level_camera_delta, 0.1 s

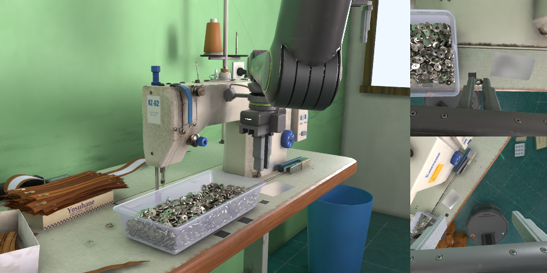R 312 -40 985, 0 100 0, 100 0 5, 110. L 124 232 854, 0 100 4, 65 -3 76, 13. Camera 313, 0 20 98, 100 -1 0

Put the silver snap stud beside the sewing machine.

R500500500500500500500 L525517539499502500495
